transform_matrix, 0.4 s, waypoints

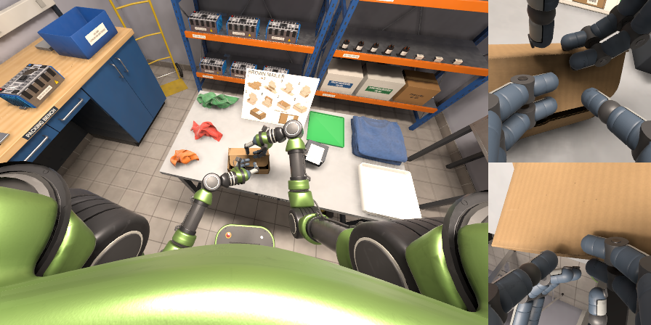R 496 -7 176, -5 42 -91, 1 -91 -42, 21, tips 0 -19 145, 12 18 147, -12 21 147. L 449 -6 156, 75 -40 -52, -32 -92 24, 19, tips 0 19 145, 12 -18 146, -12 -17 146. Base. Camera 96 4 868, 45 3 -89, 6 -100 0
right matrix: 0.999 0.006 -0.050 0.496 0.026 -0.909 0.417 -0.007 -0.043 -0.418 -0.908 0.176; gripper: 0.021; thumb: 0.000 -0.019 0.145; index: 0.012 0.018 0.147; middle: -0.012 0.021 0.147
left matrix: 0.572 -0.322 0.755 0.449 0.016 -0.915 -0.403 -0.006 0.820 0.242 -0.518 0.156; gripper: 0.019; thumb: 0.000 0.019 0.145; index: 0.012 -0.018 0.146; middle: -0.012 -0.017 0.146
base: 0.000 0.000 0.000

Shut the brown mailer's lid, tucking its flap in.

right matrix: 0.958 0.145 0.249 0.475 0.025 -0.904 0.427 -0.008 0.287 -0.403 -0.869 0.157; gripper: 0.025; thumb: 0.000 -0.018 0.145; index: 0.012 0.019 0.147; middle: -0.012 0.026 0.148
left matrix: 0.148 -0.394 0.907 0.446 0.007 -0.917 -0.399 -0.007 0.989 0.066 -0.133 0.116; thumb: 0.000 0.018 0.145
